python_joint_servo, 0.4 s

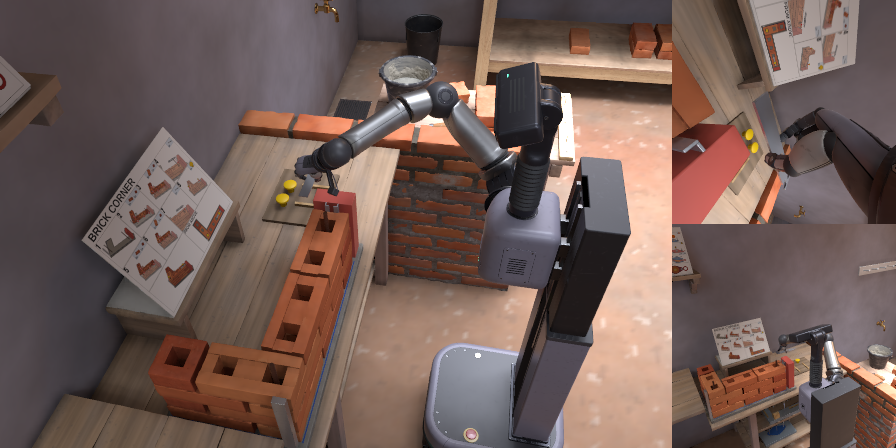R joints 136 23 48 87 -94 -69 49, 597 -132 281, 3 -46 -89, 100 1 3, 12, tips 13 23 104, 12 57 105, 5 38 53, -9 36 47. Torso joints 680. Base. Camera 179 996 1344, 21 -66 -72, -97 -23 -7
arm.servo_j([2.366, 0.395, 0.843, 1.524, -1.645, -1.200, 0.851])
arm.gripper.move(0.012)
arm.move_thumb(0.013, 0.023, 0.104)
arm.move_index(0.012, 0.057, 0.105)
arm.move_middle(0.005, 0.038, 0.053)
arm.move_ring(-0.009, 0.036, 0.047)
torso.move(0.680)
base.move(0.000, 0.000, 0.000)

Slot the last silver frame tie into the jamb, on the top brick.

arm.servo_j([2.432, 0.193, 0.972, 1.530, -1.512, -1.362, 0.985])
arm.gripper.move(0.000)
arm.move_thumb(0.014, 0.033, 0.101)
arm.move_index(0.014, 0.049, 0.103)
arm.move_ring(-0.008, 0.036, 0.047)
